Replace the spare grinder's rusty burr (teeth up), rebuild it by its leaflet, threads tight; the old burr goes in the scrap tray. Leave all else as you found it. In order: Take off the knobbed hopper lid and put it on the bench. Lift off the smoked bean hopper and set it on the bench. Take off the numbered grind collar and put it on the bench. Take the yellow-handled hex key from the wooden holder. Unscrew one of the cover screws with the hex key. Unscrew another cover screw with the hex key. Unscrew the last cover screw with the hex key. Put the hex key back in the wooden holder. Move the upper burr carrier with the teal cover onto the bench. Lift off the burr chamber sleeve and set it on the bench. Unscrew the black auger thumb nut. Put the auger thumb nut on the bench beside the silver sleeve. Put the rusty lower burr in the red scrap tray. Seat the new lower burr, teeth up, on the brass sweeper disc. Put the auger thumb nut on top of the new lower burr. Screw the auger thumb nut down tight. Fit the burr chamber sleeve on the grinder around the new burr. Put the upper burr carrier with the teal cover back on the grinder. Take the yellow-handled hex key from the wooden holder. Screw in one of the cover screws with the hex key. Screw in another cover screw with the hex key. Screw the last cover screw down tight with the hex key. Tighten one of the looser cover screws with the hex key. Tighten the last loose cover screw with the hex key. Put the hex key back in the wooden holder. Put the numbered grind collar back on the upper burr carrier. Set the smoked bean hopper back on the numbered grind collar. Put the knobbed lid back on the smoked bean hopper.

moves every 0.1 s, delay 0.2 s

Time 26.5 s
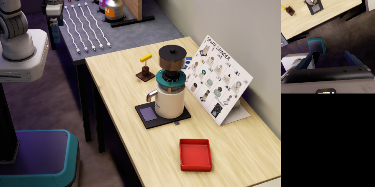C540 R429703574500600500504500400110e369644645

hold
B501500496
B503500485
B507500469
R500500499 B510500451
B513499433
R499500499 B515499418
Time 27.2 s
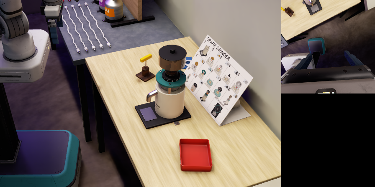C540 R428703571500600500501500400110e370644644

B517498407
B518498401
B518498396
B517497398
R500501499 B515497403
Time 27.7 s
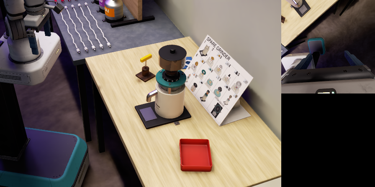C540 R413703553500600500477500403110e376644637

B513496414
R499499501 B511494430
B508493450
R502501499 B503494471
B503493485
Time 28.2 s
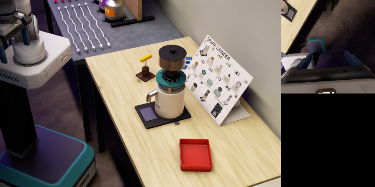C540 R396703540500600501457501410110e377644632

B509492490
R502501498 B519492491
B529494496
R502500501 B538495501
B543496501
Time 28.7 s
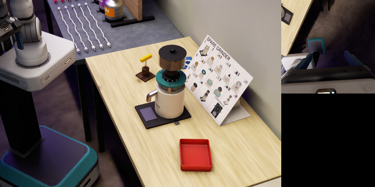C540 R393703535500600501450501413110e380644628

B546497499
B548497497
B548497496
B545498496
B540498497
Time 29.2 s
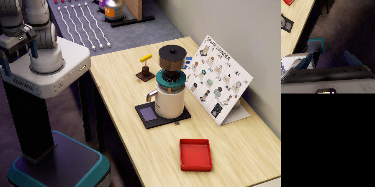C540 R410703520500600500446500416110e402644612

B533498498
B524498501
B514497505
hold
hold
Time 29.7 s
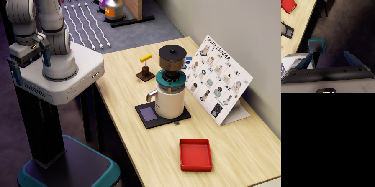C540 R419703511500600501443500418110e413644604

hold
hold
hold
R507501506500498500460 B500500500
R515502514500496500460
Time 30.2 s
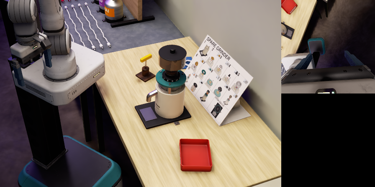C540 R420703511500600501444500417110e414644603

R527504524500494500460
R534505530500493500500
R537505534500491500460
R540506535500491499460
R541506536500491499460
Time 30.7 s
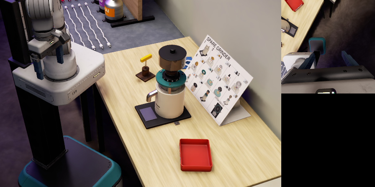C540 R432705522499600500452500412087e415642611

R540506536501490500466
R540506535501490500500
R541506535500491499500
R540506536500491499500
R540506536501490499500
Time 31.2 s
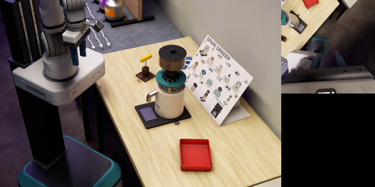C540 R453709541499600500468500405042e413642623

R541506535501490499500
R541507535500491499500
R541506536500491499500
R541506536501490500500
R541506535501490500500
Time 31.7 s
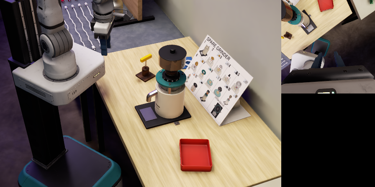C540 R474712560500600499485499401039e409642626

R541507535501491499500
R541506536501491499500
R541506536500491499500
R542507535500490500500
R542507535501490500500
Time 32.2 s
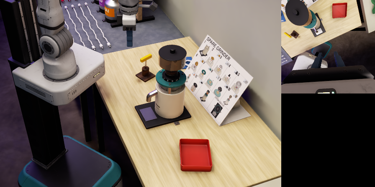C540 R496715579499600500503500400039e413642621

R542506535501491499500
R541507536501491499500
R540509536501491499500
R540512535500491500500
R539518533500491500500
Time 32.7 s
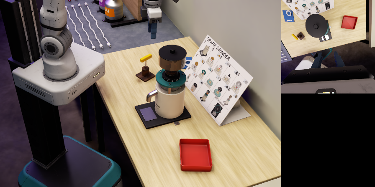C540 R519720601500600500522500402039e430643618

R537524531501491499500
R529531524501493499500
R520535517500496499500
R511531509500498500500
R504522503
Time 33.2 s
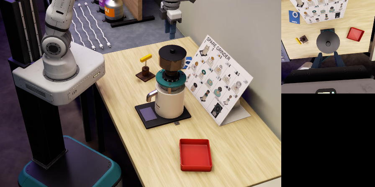C540 R535732614500600500535500406039e445647619

R501511500
R500503500
hold
R500500500
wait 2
R501507498
R503515496
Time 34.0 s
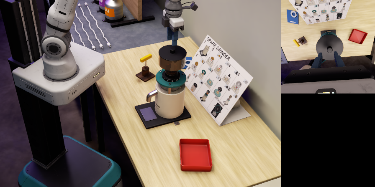C540 R537740616499600500535500407039e450649619

R503521496
R502522498
R500517499
R500511499500500499500
hold
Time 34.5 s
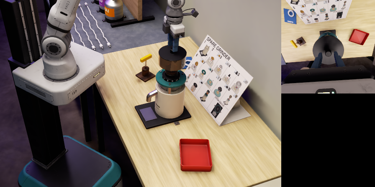C540 R538749615499600500535500407039e455651619

R499502500
hold
R500500500500500500479
hold
hold
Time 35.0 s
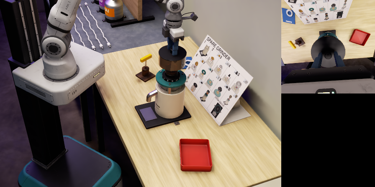C540 R538751615500600500535500407039e455651619

hold
hold
hold
R500499501500500500496
hold
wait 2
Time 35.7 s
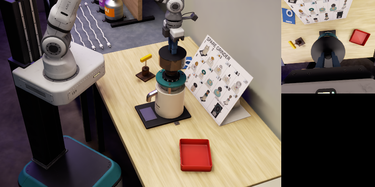C540 R538751615500600500535500407022e455651619

R500494499
R499487500
R498477503
R495470509
R488472523
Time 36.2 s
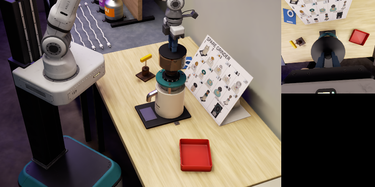C540 R538746615500600500535500406022e452650619

R480481536
R475496544
R474508546
R475516545
R476520544
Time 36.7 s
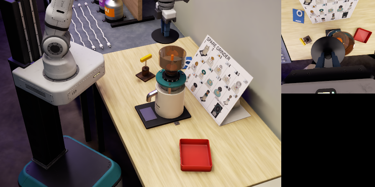C540 R529738631501600499535499407022e443646623

R476524543
R476526541
R477528540
R478529540
R478531539
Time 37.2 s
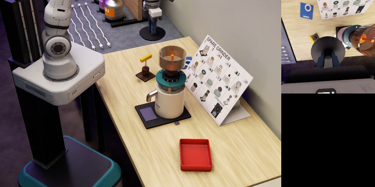C540 R516750654500600499535499406022e439645628

R479532538
R479533537
R480534537
R480535536
R480536535
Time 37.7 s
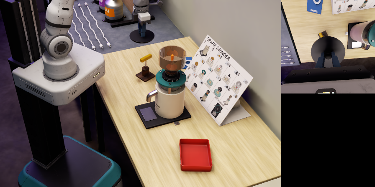C540 R504768674500600499535499406022e443648637

R481538533
R482540532501499501500
R483541531
R484541530501500500500
R485543528
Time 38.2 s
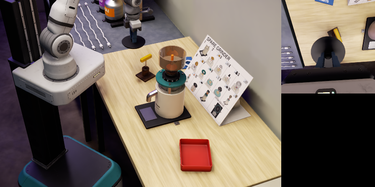C540 R494788692500600499536500407022e451655653

R485545525
R487547522
R490548519
R492547514
R495544509
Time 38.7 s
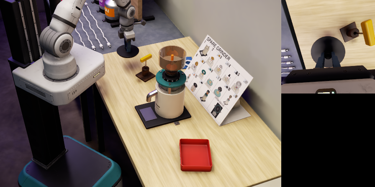C540 R485816707500600500536500407022e460673676

R497533504
R499522501
R500510500
R500503499
hold
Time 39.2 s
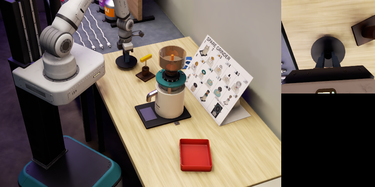C540 R484831709500600500536500407022e465684685

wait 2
R500501500
R500503500
R500505500
R500504500
R500504500
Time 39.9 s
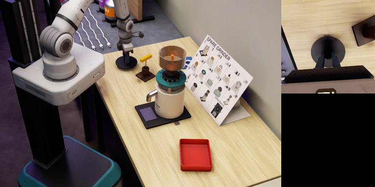C540 R484832709500600500536500407022e466686686

R500504500
R500504500
R500504500
R500499500
hold
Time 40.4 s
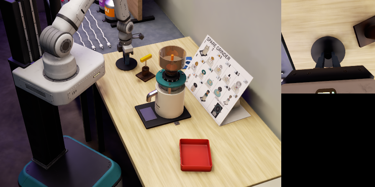C540 R484834709500600500536500407022e466687686

hold
hold
hold
R500500500
R500500500500500500513
hold
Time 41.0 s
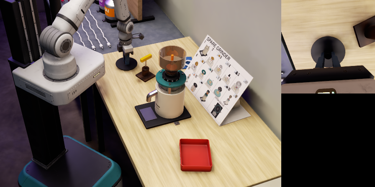C540 R484834709500600500536500407022e466687686

hold
hold
hold
hold
R500490500
R500479499500500500487
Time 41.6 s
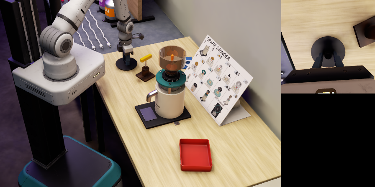C540 R484834709500600500536500407035e466687686

R503467494
R507459488
R512455481
R514456476
R516457473
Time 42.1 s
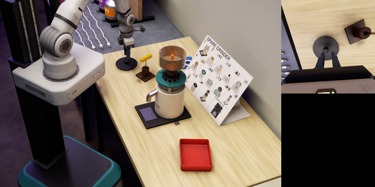C540 R487817705500600500536500407022e462673675

R517459471
R518460470
R518461469
R519462468
R519462467
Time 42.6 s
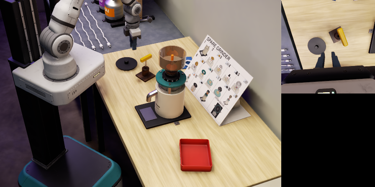C540 R496794689500600501536501407022e456659656

R520463467
R520464467
R520465466
R521465466
R521466465
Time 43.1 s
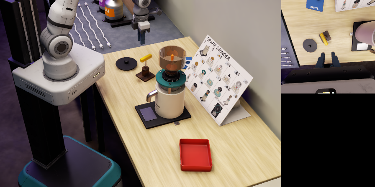C540 R506776673500600501536501407022e451652642

R521467464
R521468463
R522469463
R523471462
R524473461
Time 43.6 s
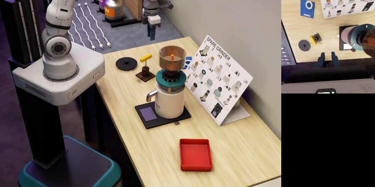C540 R518757652500600501536501407022e444647630

R524477459
R524484459
R521502465499500499500
R516519475
R508527487
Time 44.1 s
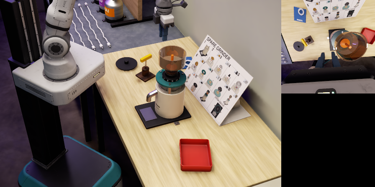C540 R530747633500600501536501407022e446647625

R502527496
R499521500
R500513501
R500506500
hold
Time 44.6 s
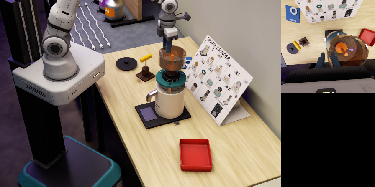C540 R533759628500600500536500407022e454651623

hold
R500499501500500500478
hold
R500500500
hold
hold
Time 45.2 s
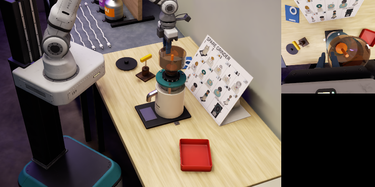C540 R533760628500600500536500407009e455651623

hold
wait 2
R499494500
R499486500
R499474501
R496465504
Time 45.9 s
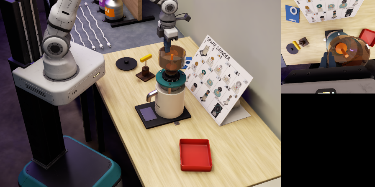C540 R533758628500600500536500407004e454650623

R486465515
R474472527
R466488535
R463505538
R466521536
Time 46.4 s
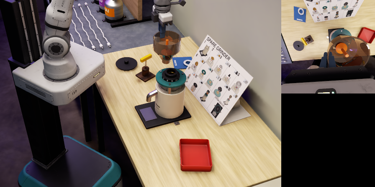C540 R525744636501600500536500407004e443646624

R469531532
R473539527
R477544523
R482549519
R485551515
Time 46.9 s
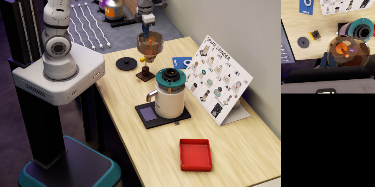C540 R508759653500600500536500407004e436645628

R488552512
R490552509
R493553507
R495553504
R497551502
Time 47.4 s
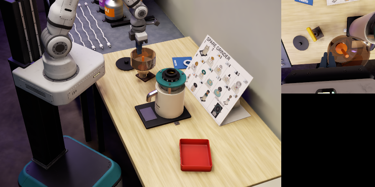C540 R501787660500600500536500407004e451651637

R498547501
R499535501
R499523500
R499510500
hold
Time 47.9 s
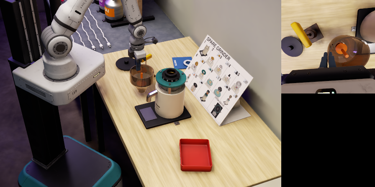C540 R500812661500600500536500407004e472666648

hold
R500499499
hold
hold
R500500500
R500501500
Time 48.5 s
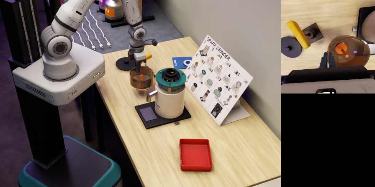C540 R500813661500600500536500407004e473666648

R500502500
R500503500
R500503500
R500504500
R500499500
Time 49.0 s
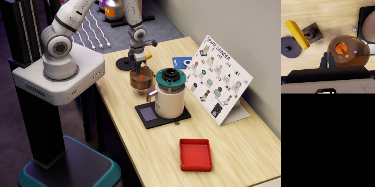C540 R500814661500600500536499407004e474667649

hold
hold
hold
hold
hold
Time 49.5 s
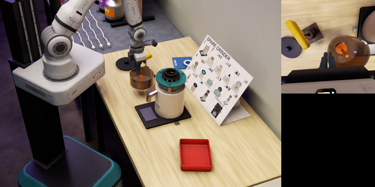C540 R500814661500600500536500407004e474667649

R500500500500500500518
hold
hold
hold
hold
hold
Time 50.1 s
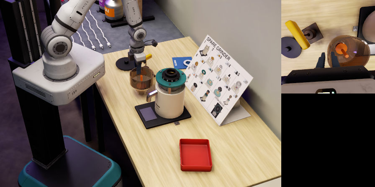C540 R500814661500600500536500407022e474667649

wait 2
R500490499
R500478499500500500540
R500464499500500500540
R502455497500500500540
R507450492500500501537
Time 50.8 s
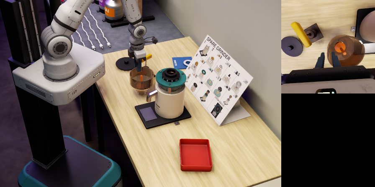C540 R500808661500600500536500407027e471664647

R512451485
R518455478
R523460472
R527467467
R529473464
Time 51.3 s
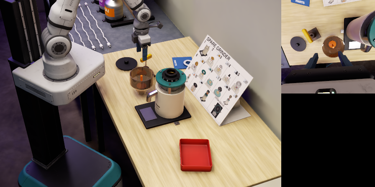C540 R508780652500600501536501407069e452650633

R531480461
R533485459
R534491458
R534496458499500499500
R533505459
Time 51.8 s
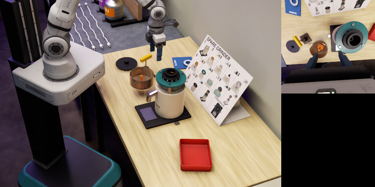C540 R525770631499600501536501407069e455651624

R530512462
R521520473
R511523486
R504520496
R501513499
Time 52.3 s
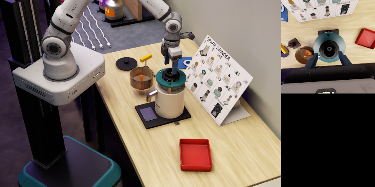C540 R537776615500600500536501407069e466657618

R500506500
R499502500
hold
R500500500500500500483
R500499500
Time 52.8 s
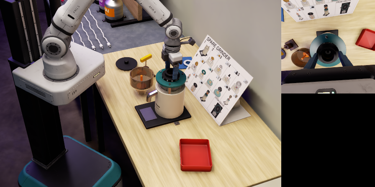C540 R538781614500600500536500407069e470659618

hold
hold
hold
hold
R500494500
R500487500
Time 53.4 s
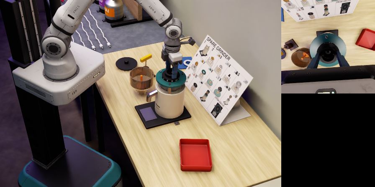C540 R538781614500600500536500407056e470659618

R501478499
R505471496
R514466487
R523469477
R532482470
